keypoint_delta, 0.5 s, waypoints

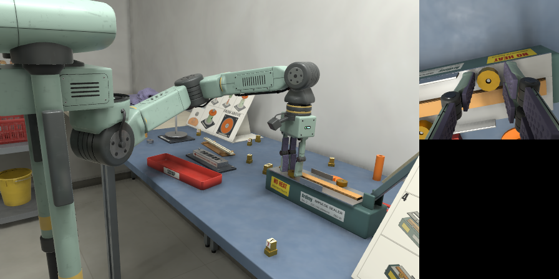R 234 298 815, 0 100 0, -36 0 93, 33. Base. Camera 1246, 1 27 96, 100 -2 0

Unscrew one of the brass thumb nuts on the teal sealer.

R500501500468499515533499484 B500500500
